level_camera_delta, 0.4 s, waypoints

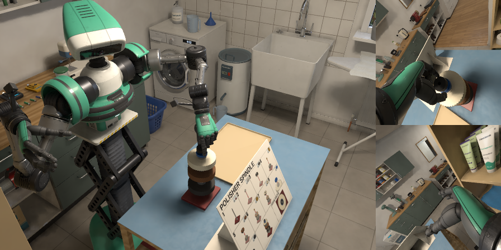R -360 557 685, 95 32 -3, -4 3 -100, 96, tips 15 -12 123, 21 106 124, 4 106 125, -13 107 122, -28 104 102. L 42 805 972, -1 100 0, -25 -1 97, 31, tips 16 -15 124, 15 -79 126, 6 -44 68, -10 -41 59, -21 -39 54. Base. Camera 1076, -1 58 81, 100 2 0

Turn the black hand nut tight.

R500500499 L500500499500398500501t500500500i500500500m500500506r500500506l500500504
